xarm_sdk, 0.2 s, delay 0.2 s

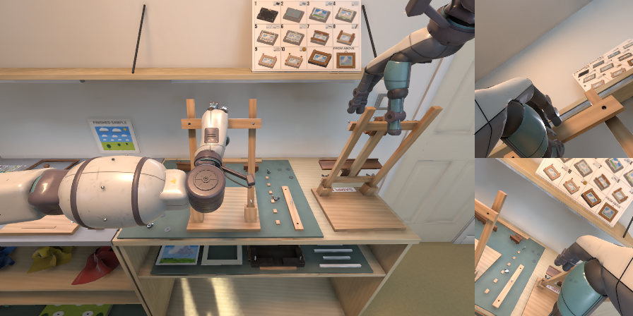R 639 -306 1310, 0 0 -100, 100 0 0, 119, tips 21 -14 152, 30 130 154, 6 130 155. L 779 52 1240, 97 1 -24, -24 -4 -97, 24, tips 21 -34 153, 34 -78 155, 9 -79 154. Base. Head 0 30. Camera 217 0 1443, 87 0 -50, 0 -100 0
right.set_servo_cartesian([639.5, -305.8, 1310.3, 179.9, -0.1, 90.0])
right.set_gripper_position(850)
right.move_thumb(21.3, -13.6, 151.9)
right.move_index(30.0, 129.6, 153.6)
right.move_middle(5.7, 130.3, 154.5)
left.set_servo_cartesian([779.5, 52.4, 1240.3, -104.0, -2.0, -89.0])
left.set_gripper_position(168)
left.move_thumb(20.7, -34.5, 153.0)
left.move_index(33.6, -77.8, 154.8)
left.move_middle(8.6, -79.1, 153.6)
base.move(0.0, 0.0, 0.0)
head.move(0.1, 30.1)

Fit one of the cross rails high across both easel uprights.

right.set_servo_cartesian([639.5, -306.0, 1310.4, 179.9, -0.1, 90.0])
right.move_middle(5.7, 130.2, 154.5)
left.set_servo_cartesian([789.5, 52.5, 1239.0, -104.0, -2.1, -89.0])
left.set_gripper_position(63)
left.move_thumb(26.0, -69.1, 140.2)
left.move_index(31.0, -59.1, 148.2)
left.move_middle(7.8, -66.0, 148.2)
base.move(0.1, 0.0, 0.0)
